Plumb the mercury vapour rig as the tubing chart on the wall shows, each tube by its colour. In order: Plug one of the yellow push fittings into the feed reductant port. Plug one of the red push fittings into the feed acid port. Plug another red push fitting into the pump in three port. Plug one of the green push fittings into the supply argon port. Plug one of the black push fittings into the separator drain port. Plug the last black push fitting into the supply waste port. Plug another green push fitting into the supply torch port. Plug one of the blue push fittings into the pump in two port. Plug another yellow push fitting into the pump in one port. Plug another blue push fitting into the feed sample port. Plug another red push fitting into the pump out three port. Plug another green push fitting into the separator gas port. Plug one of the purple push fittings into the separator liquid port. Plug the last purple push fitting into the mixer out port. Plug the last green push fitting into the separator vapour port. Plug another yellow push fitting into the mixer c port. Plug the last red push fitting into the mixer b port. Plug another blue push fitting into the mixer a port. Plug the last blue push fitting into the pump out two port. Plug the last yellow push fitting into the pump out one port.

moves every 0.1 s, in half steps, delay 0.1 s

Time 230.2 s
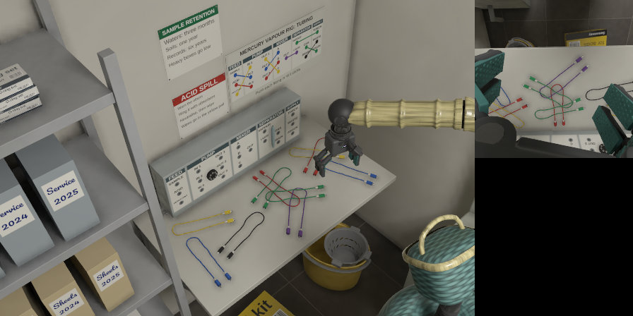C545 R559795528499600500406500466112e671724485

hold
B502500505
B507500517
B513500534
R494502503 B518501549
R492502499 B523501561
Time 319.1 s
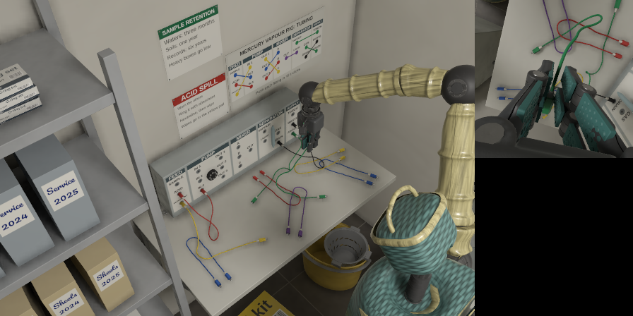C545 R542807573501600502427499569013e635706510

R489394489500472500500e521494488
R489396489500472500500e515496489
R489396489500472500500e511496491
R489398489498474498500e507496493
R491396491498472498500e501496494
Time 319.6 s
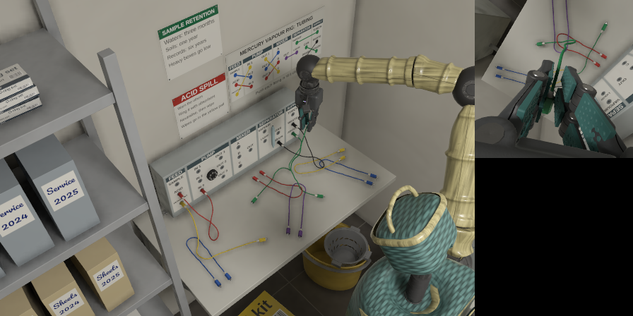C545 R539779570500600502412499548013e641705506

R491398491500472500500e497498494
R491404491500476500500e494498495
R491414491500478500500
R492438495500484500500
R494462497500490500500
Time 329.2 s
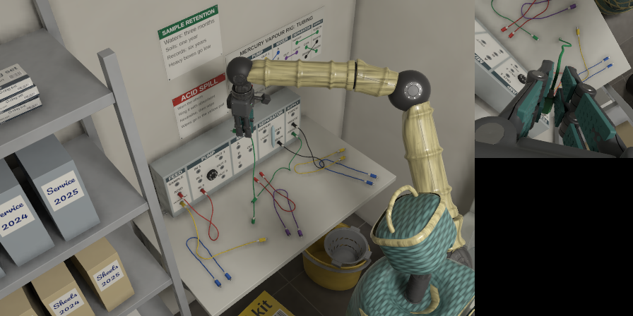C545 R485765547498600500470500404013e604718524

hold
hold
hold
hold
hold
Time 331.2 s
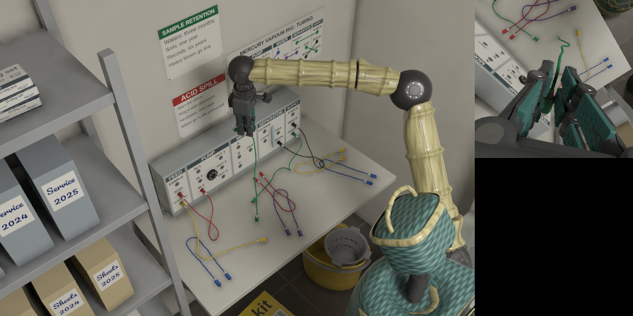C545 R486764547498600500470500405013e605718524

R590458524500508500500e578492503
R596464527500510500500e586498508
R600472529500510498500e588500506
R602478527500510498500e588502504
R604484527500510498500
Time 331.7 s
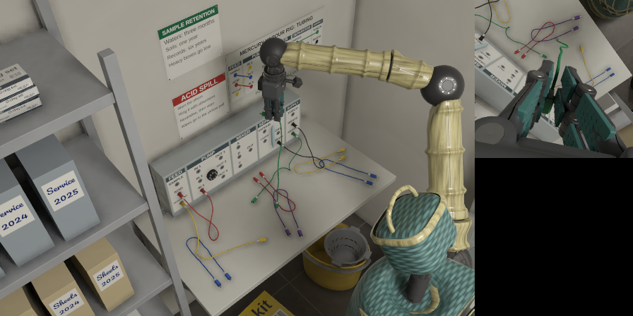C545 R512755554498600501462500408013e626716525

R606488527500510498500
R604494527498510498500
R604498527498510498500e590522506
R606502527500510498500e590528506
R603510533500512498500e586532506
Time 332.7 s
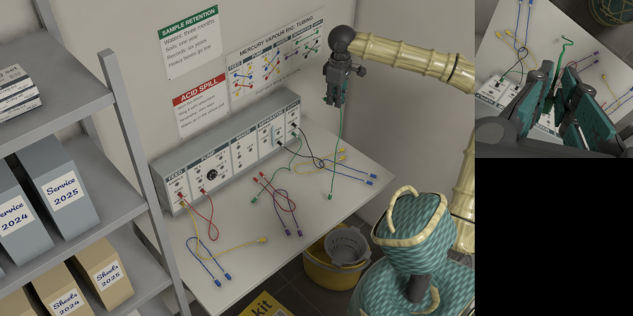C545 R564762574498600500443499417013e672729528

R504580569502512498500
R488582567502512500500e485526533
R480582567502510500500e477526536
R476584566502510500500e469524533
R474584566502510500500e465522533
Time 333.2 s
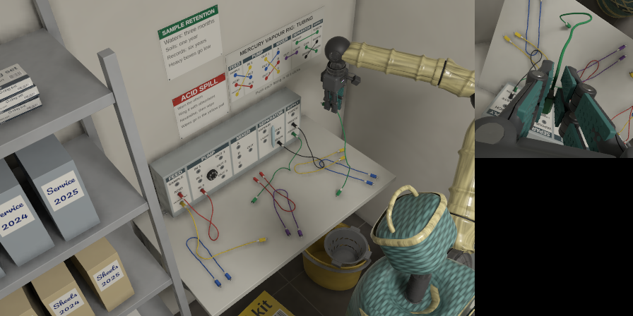C545 R564783593499600500435500424013e670737536

R472582564502508500500e463522533
R472582564502508502500e461522533
R472582564502510502500e459524533
R472582564502510500500e455526534
R472582564502510500500
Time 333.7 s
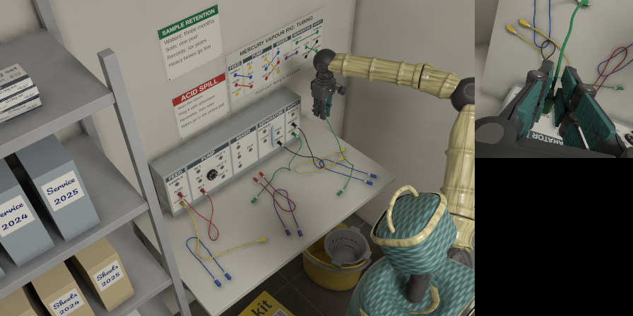C545 R557806611499600500429500430013e660743545

R472584564502510502500
R472584566502510502500
R472580566502508500500e445538533
R470576564502508500500e445540533
R467564559502506500500e443536527
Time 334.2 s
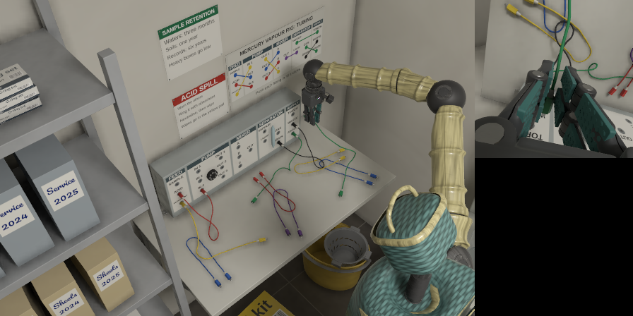C545 R551828628500600500423500436013e646751554

R465548553502504502500
R468530539
R475514528502502500500
R485504515
hold
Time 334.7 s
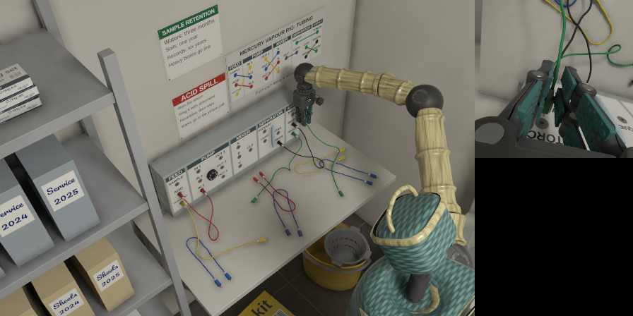C545 R544838640500600500421500439013e632759560

hold
hold
hold
hold
R494500503502500502500
R489500509504500504500
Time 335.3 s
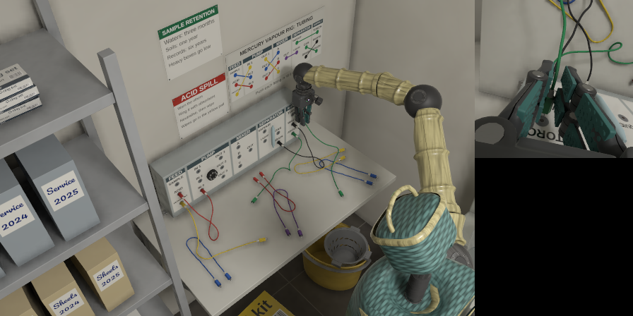C545 R543838640500600501421500439013e631759560

R487500513
R487498515
R487498515
R486498517
R489498515
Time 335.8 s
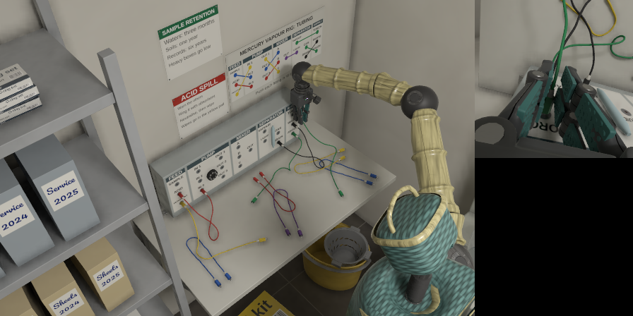C545 R541838643498600501421499439013e628760560

hold
R498500502
R502500496
hold
hold
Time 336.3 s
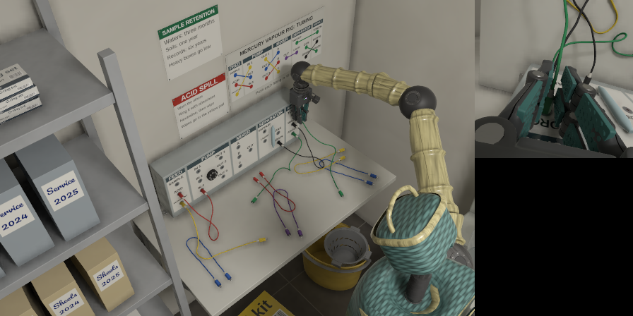C545 R541838644498600502421500439013e627760560

R500498496500500500513
hold
hold
hold
hold
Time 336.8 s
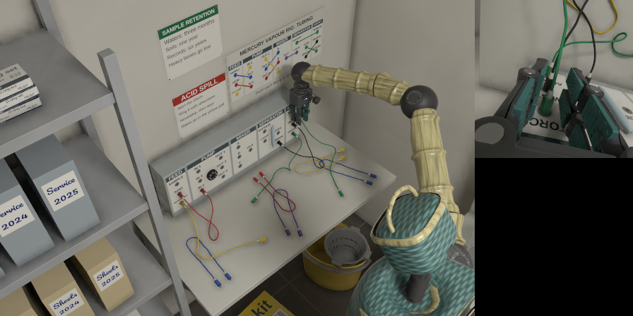C545 R541838643497600503421500439026e628760560

hold
R509476487e518492496
R515458471500496498500e533480489
R507464446500484500500
R490488427500470500500
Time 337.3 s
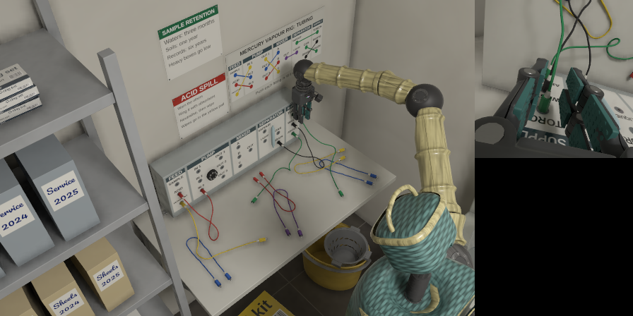C545 R542834641498600503422500438026e632758559

R478506426500462500500
R472512431500462500500
R470516433498462500500e508504501
R466516431498460500500e506506503
R466516433500460500500e502502500
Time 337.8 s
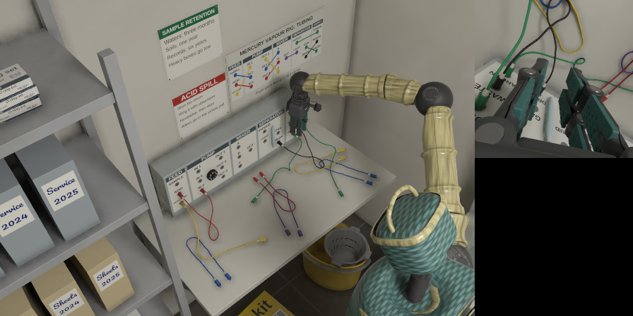C545 R536835621497600502449500414026e638754557

R466516433500462500500e498500500
R466516433498462500500
R466516433498462500500
R464516435500460502500
R464516435500460502500e488506505
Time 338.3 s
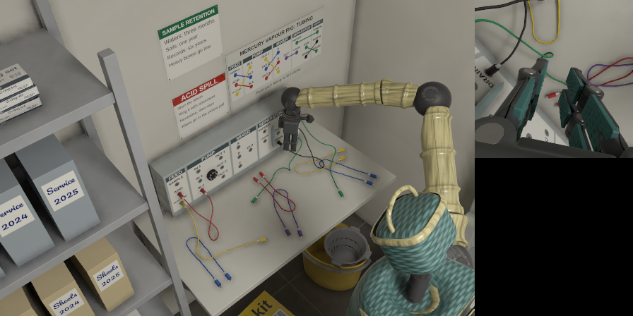C545 R526840603497600501482500402026e636754557

R464516435498462500500e483508507
R464516435498462500500e480506504
R462516434500462500500e478504502
R460516432500460500500
R460516434498460502500
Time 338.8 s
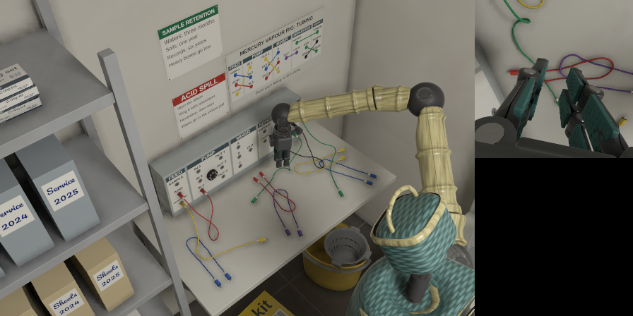C545 R516844586497600500519501402026e631755558

R459516436498462502500
R460516434500462500500e466506503
R458516434500462500500
R458518432498462500500
R456516432498462502500
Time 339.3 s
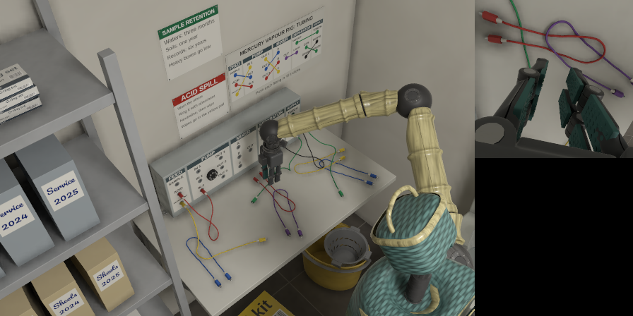C545 R505849568497600498553500415026e622756558

R456516432500460502500e458510502
R456516432500460502500e454512502
R456518432498462500500e450510498
R454518430498462500500e446510495
R454516432500462500500e446510495
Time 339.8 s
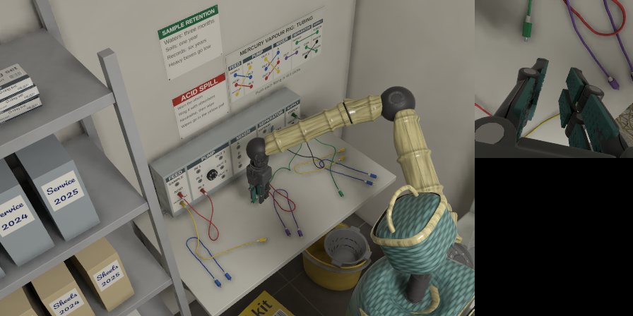C545 R492854550498600497580500440026e609758558

R454516430500460502500e444510493
R454516430500460502500e443510491
R454516430500462500500e441514491
R452516428498462500500
R452518426498462500500
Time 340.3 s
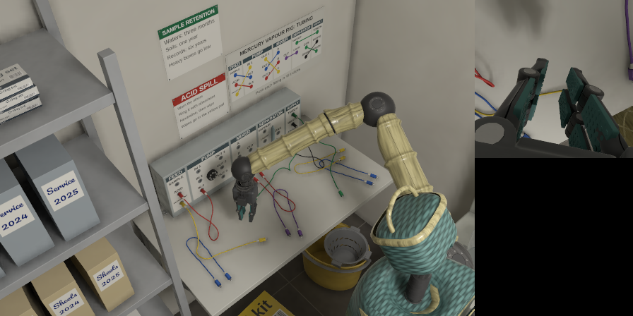C545 R480858531499600496596500473026e593761556

R452516426500462502500
R454516426500462502500e437518482
R453518424498460500500e435524482
R452518426498460500500e434522478
R451516423500462502500e432520474
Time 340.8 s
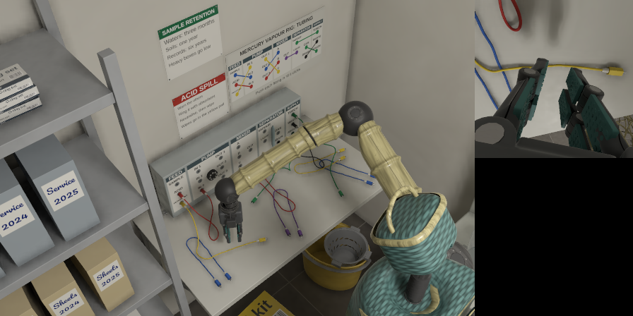C545 R468862514501600495600499505026e575765551

R453516422500462502500e434520472
R453516422500460502500e434522470
R455518424500462500500e435524468
R458516426500464500500
R462518430498468500500
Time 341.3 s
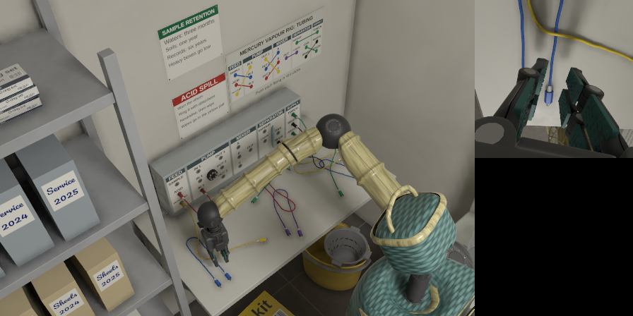C545 R454868491503600496590499543026e557770543

R472518451498476502500
R483518470500486502500
R493510487
hold
hold
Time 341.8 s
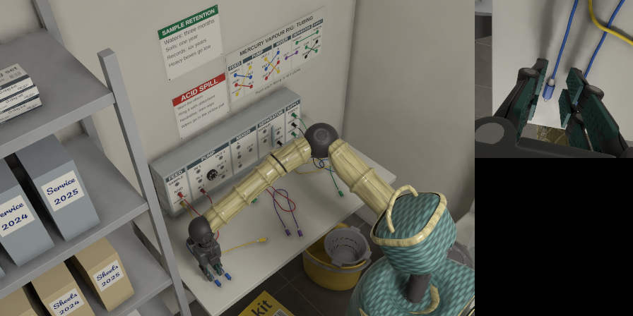C545 R448871482503600496582500557026e546774537

hold
R500518502e497518506
R500534500
R500536500
R500526500500498500500
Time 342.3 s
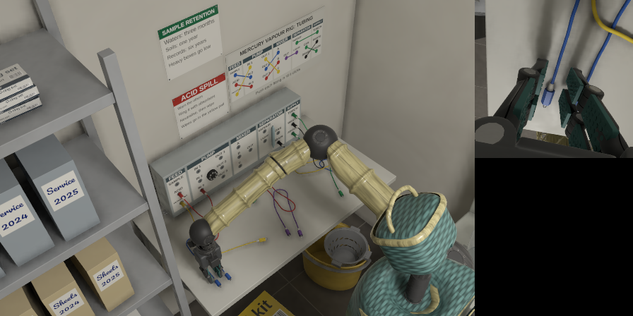C545 R448876482503600496582500557026e546777538

R500514500
R500506500500500500500
hold
R500500500500500500474
hold
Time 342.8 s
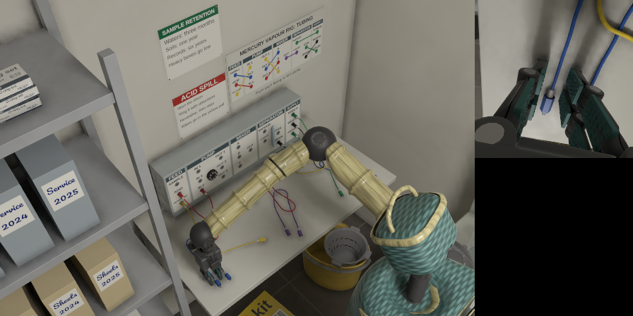C545 R448879482503600496582500557026e545778537

hold
hold
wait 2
R500474500500502500500
R502448504500506500500
R502432518500516500500e526466506
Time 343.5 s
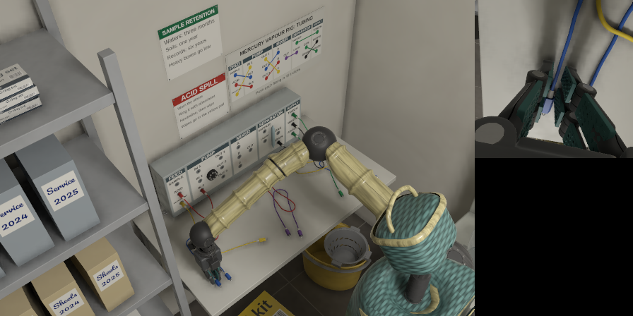C545 R448877482503600496582500557013e545777537

R503434530500528500500e531468511
R504440541500534500500e531466509
R506448541500538498500e531468509
R507452539500538498500
R505454539500538500500
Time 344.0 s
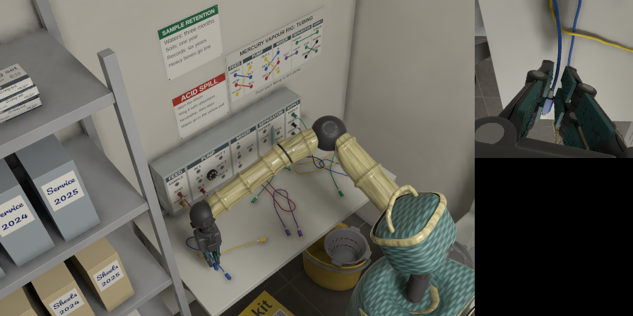C545 R449861490502600495594500535013e553768539

R505456539500538500500
R507460539500538500500
R507462539500538500500
R507468537500538500500e526480504
R505472537500538500500e522484504
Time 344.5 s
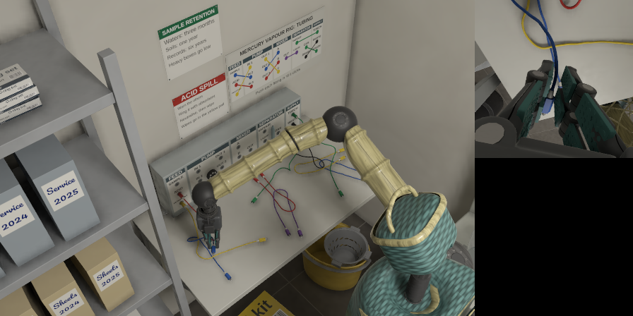C545 R451849500500600495600500499013e561759540

R505476535500538498500e520484502
R507480535500536498500
R507486533500536500500
R505490533500538500500
R505494533500538500500
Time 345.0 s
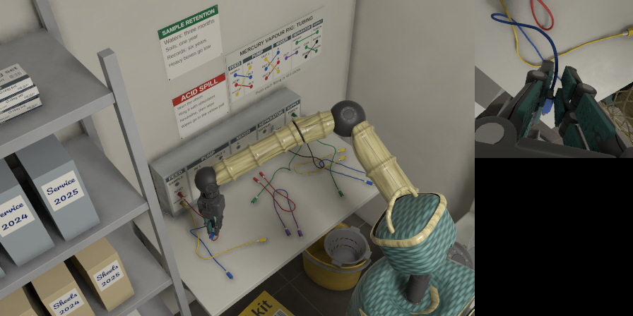C545 R453843510498600494594500465013e567755541

R503496532500538500500
R505498531500538500500e512490501
R505500531502538500500e512492503
R503500530502538500500
R504500528500538500500
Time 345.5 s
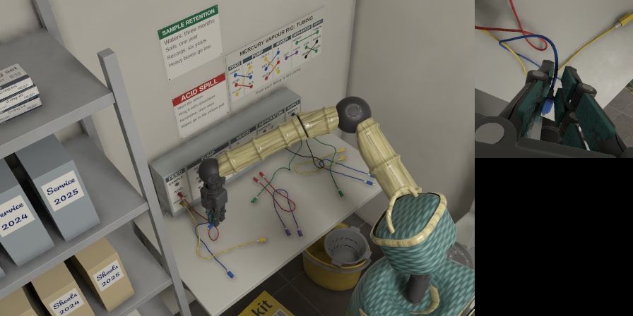C545 R454842519496600496575500434013e570751541

R502498528500538500500
R502500528500536500500
R502500526500536500500
R502500528502538500500e506490497
R502498528502538500500
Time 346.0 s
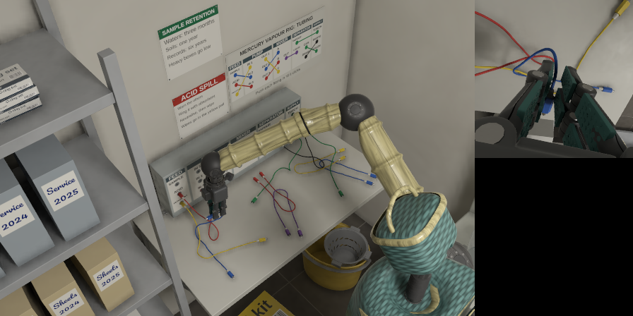C545 R455843526495600497548500412013e572748539

R500500528500538500500
R498500526500538500500
R498500524500538500500
R498500526502538500500
R498500528502538500500e499494492
